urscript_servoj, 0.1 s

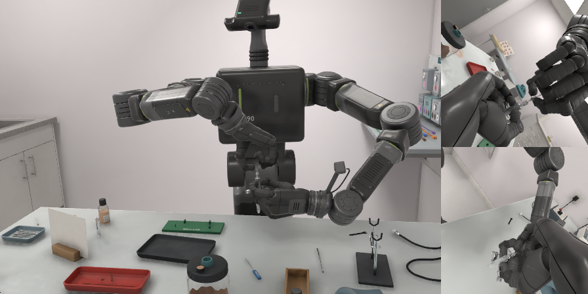R joints 90 27 -82 80 124 -78 -57, 448 -30 207, -7 3 -100, -33 94 5, 6, tips 17 32 106, 18 62 108, 7 44 74, -10 40 66, -22 39 59. L joints 78 27 -114 75 -147 -57 -38, 437 -41 176, -65 -73 21, -75 67 2, 0, tips 18 -36 106, 19 -55 108, 7 -45 62, -11 -43 55, -23 -42 51. Torso joints 369. Base. Camera 1377 -71 502, -97 -5 -24, -4 100 -4
servoj([1.5776, 0.4748, -1.4296, 1.4007, 2.1581, -1.3649, -0.9909]) # right
rq_move(239) # right
set_thumb([0.017, 0.032, 0.106]) # right
set_index([0.018, 0.062, 0.108]) # right
set_middle([0.007, 0.044, 0.074]) # right
set_ring([-0.010, 0.040, 0.066]) # right
set_little([-0.022, 0.039, 0.059]) # right
servoj([1.3655, 0.4799, -1.9876, 1.3131, -2.5601, -1.0021, -0.6580]) # left
rq_move(255) # left
set_thumb([0.018, -0.036, 0.106]) # left
set_index([0.019, -0.055, 0.108]) # left
set_middle([0.007, -0.045, 0.062]) # left
set_ring([-0.011, -0.043, 0.055]) # left
set_little([-0.023, -0.042, 0.051]) # left
set_torso([0.369])
set_base([0.000, 0.000, 0.0000])

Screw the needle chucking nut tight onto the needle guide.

servoj([1.5855, 0.3022, -1.4377, 1.1448, 2.2443, -1.6877, -1.4354]) # right
rq_move(238) # right
set_thumb([0.017, 0.032, 0.107]) # right
set_index([0.019, 0.062, 0.108]) # right
set_middle([0.007, 0.044, 0.073]) # right
set_little([-0.021, 0.039, 0.059]) # right
servoj([1.3663, 0.4808, -1.9875, 1.3149, -2.5601, -1.0011, -0.6584]) # left
set_thumb([0.020, -0.056, 0.094]) # left
set_index([0.024, -0.035, 0.091]) # left
set_little([-0.022, -0.042, 0.050]) # left
set_base([0.000, 0.000, 0.0001])
